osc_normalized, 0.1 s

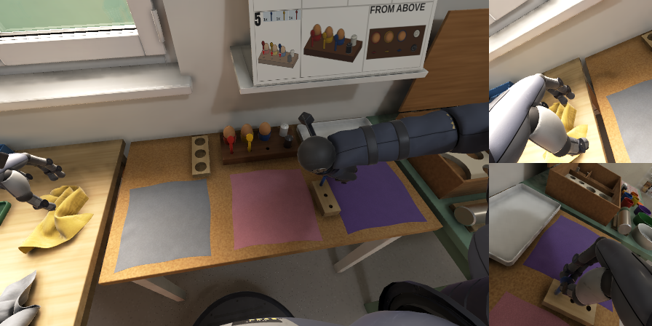R 440 -315 103, 26 -5 -96, 2 -100 5, 1, tips 15 36 125, 24 53 126, 6 53 126, -10 41 58, -22 41 53. L 430 350 213, 3 -17 -98, -98 -17 0, 65, tips 15 -7 124, 24 -87 125, 6 -87 125, -10 -40 66, -21 -39 59. Base. Head -10 52. Camera 124 -13 609, 61 -11 -79, -17 -98 0

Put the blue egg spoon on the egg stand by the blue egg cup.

[0.000, 0.000, 0.019, 0.000, 0.000, 0.000, 1.00, 0.000, 0.000, 0.000, 0.000, 0.000, 0.000, 0.000, 0.000, 0.000, 0.000, 0.005, -0.009, -0.002, 0.005, -0.011, 0.000, 0.000, 0.000, 0.000, 0.000, 0.000, -0.37, 0.000, 0.000, 0.000, 0.000, 0.000, 0.000, 0.000, 0.000, 0.000, 0.000, 0.000, 0.000, 0.000, 0.000, 0.000, 0.000, 0.000, 0.000, 0.000, 0.000]
